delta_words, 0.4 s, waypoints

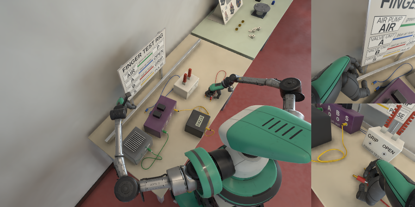R 360 1178 779, -8 97 -25, -95 0 30, 11, tips 17 28 106, 17 66 108, 6 43 74, -10 40 66, -22 39 59. L -181 935 591, 51 77 38, 71 -13 -69, 12, tips 17 -28 106, 17 -66 108, 7 -44 74, -10 -40 66, -21 -39 60. Base. Camera 1185, -4 85 53, 100 5 0

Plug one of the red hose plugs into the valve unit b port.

R left 1 down 15 away 1 tipaway 0 open 1t500500500i500499500m500500500l500500500 L right 0 close 1t500501500i499500500m500500499r500500499l501500499 B500500500
